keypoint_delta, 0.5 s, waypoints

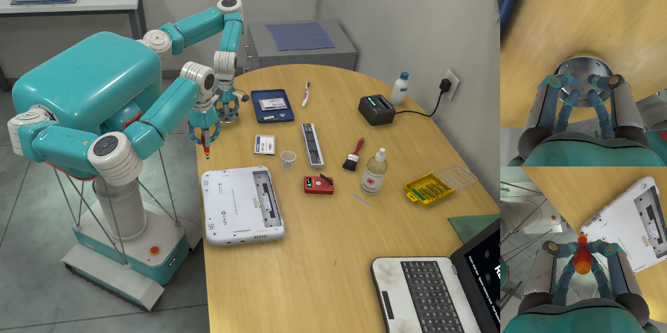R -106 762 898, 4 100 5, 28 4 -96, 17, tips 0 -16 122, 14 0 122, 0 14 122, -16 0 122. L -64 899 1207, 0 100 0, 16 0 -99, 22, tips 0 18 123, 18 0 123, 0 -18 123, -18 0 123. Base. Camera 1674, 2 69 72, 100 -3 0

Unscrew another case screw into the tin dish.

R509529485500502471478498497t500522486i470509478m505465471r530509478 L500500500501500496499500504t500501500i500500500m500500500r500500500 B500500500
